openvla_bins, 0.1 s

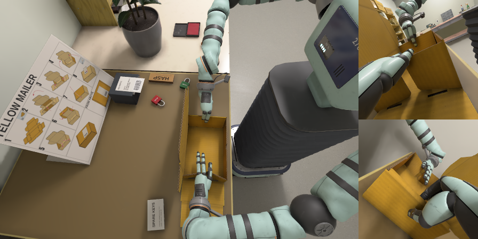R 105 -3 687, 4 64 77, -15 76 -63, 0, tips 13 32 102, 13 50 104, 6 38 52. L 104 206 641, 36 -3 93, 24 97 -7, 24, tips 43 -88 63, 22 -121 81, 3 -128 88. Base. Camera 680, -7 -43 -90

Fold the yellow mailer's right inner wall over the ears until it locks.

128 129 129 133 128 127 0 128 126 129 128 129 129 128 128 128 128 128 128 128 128 128 78 128 128 128 128 128 128 128 127 127 128 128 128
